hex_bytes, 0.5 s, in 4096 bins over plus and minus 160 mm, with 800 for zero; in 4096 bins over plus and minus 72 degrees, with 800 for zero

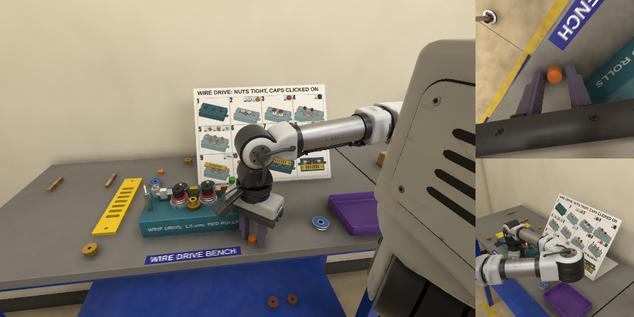R 29 399 371, 0 100 0, -84 0 55, 29. Base. Camera 412, -1 47 88, 100 1 0

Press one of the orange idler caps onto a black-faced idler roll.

805801767800800800FFF800800800
